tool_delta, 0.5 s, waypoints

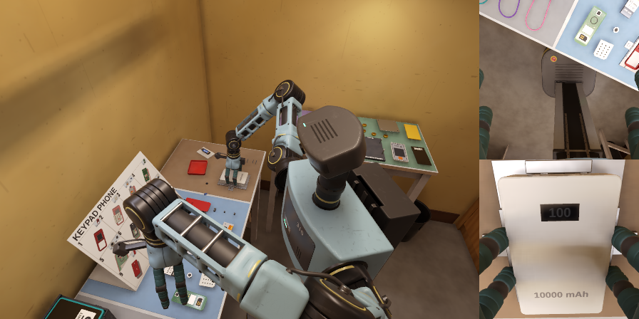R -31 935 937, 0 100 1, 25 -1 97, 72, tips 18 -43 131, 19 45 131, -19 45 131, -19 -43 131. L -146 572 286, 0 100 0, -21 0 98, 112, tips 19 66 131, 19 -66 131, -19 -66 131, -19 66 131. Base. Camera 965, 0 66 75, 100 0 0

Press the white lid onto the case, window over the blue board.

R500500498501500499538t500473499i500523500m500522500r500473499 L500500500500500500500 B499500500
